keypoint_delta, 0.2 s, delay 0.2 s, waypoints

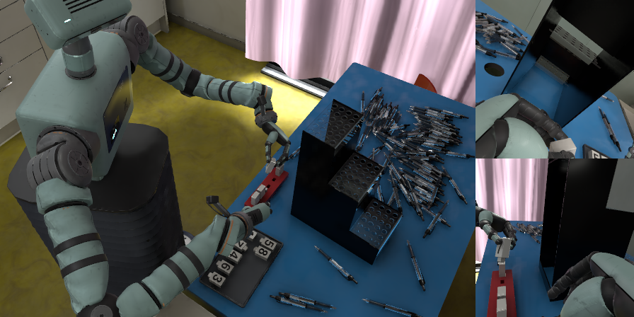R 37 962 654, -7 76 64, 96 -13 25, 15, tips 13 20 105, 13 58 105, 6 36 62. L 91 951 802, -31 27 -91, -91 -36 20, 9, tips 13 -27 104, 17 -49 105, 3 -49 105. Base. Camera 1081, -1 76 65, 100 1 0

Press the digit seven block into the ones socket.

R543525463416484460410491493t500500500i500499500m500500501 L511479480479565541462549536t502482494i499511496m500505498 B500499500
